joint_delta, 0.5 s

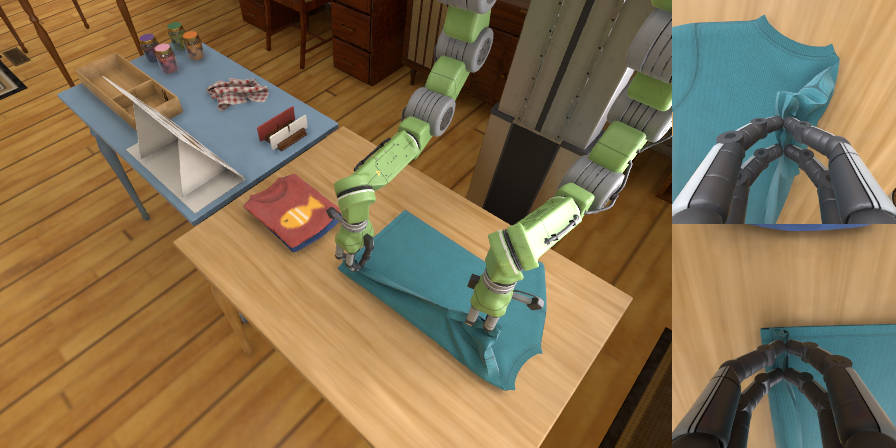R joints -7 -14 52 55 143 114 -31, 476 -151 47, 0 0 -100, -100 0 0, 0, tips 18 -6 147, 18 9 147, -18 7 147, -18 -8 148. L joints -4 -22 47 81 129 136 -30, 426 176 101, 0 0 -100, 96 29 0, 0, tips 18 6 147, 18 -8 147, -18 -7 147, -18 8 147. Torso joints 786. Base. Camera 934 279 972, -43 -46 -78, -70 71 -4

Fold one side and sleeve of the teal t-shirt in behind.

R499485493511507486508500t500530480i500460471m500460471r500540470 L495470430557548427644500t500471481i500539472m500539472r500460471 B500500500
